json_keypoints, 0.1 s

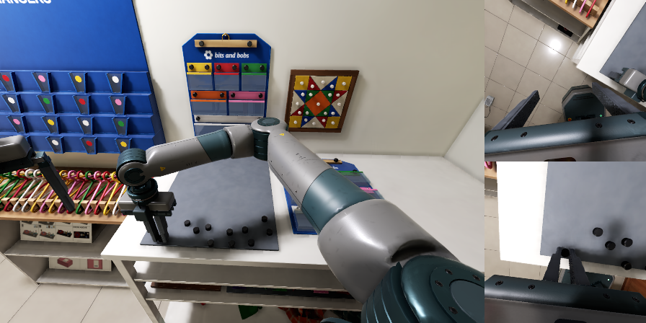R 575 -61 822, 0 0 -100, -60 -80 0, 18. L 608 157 1018, 0 0 -100, 0 -100 0, 128. Base. Head -35 33. Camera 129 -51 1338, 68 -48 -55, -57 -82 0
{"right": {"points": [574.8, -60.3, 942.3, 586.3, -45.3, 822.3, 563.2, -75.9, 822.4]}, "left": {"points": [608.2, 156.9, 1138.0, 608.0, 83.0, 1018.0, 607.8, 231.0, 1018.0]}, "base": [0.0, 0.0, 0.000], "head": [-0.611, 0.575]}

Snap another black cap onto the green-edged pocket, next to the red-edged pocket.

{"right": {"points": [574.3, -60.3, 949.4, 580.5, -52.5, 829.4, 568.2, -68.7, 829.4]}, "left": {"points": [608.4, 156.9, 1137.9, 608.1, 83.1, 1017.8, 607.9, 231.1, 1018.0]}, "base": [-0.1, 0.0, 0.000], "head": [-0.609, 0.576]}
